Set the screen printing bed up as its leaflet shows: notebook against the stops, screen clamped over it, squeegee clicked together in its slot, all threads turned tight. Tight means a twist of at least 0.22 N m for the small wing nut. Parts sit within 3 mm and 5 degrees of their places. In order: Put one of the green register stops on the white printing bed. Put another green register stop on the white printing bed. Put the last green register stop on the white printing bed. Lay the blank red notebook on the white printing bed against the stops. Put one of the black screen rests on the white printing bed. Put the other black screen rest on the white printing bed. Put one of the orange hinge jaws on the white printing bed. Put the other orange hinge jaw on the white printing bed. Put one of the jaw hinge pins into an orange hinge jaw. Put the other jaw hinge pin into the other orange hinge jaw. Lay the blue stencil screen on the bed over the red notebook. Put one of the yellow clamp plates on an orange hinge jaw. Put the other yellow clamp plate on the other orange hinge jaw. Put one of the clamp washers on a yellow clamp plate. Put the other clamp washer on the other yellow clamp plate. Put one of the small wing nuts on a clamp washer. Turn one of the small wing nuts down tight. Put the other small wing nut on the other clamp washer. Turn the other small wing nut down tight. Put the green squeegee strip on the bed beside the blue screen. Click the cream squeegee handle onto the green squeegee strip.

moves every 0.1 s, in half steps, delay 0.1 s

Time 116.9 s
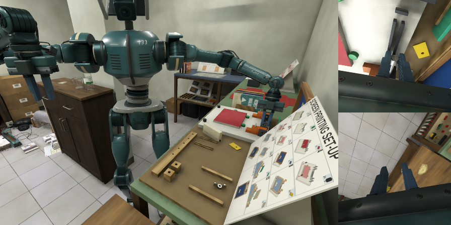C525 R400543367500600500599500512029e334508400 L622602426483596476582500443016e581525489

hold
L499500496
hold
hold
L502500500
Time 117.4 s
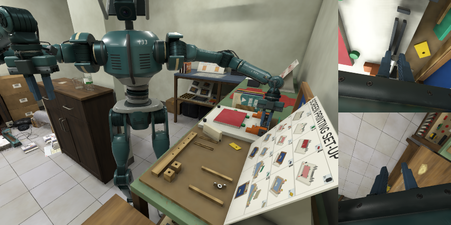C525 R400543367500600500599500512029e334508400 L622601426483596476582500443016e581525489

L504500503
L504500503
L502502502
L498502498
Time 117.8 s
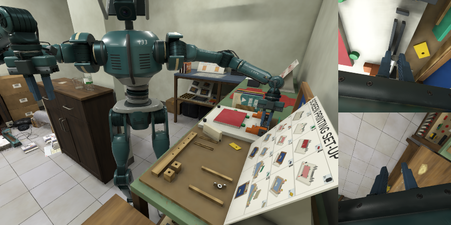C525 R400543367500600500599500512029e334508400 L622601426483596476582500443016e581525489

L495500493
hold
hold
hold
L502502500
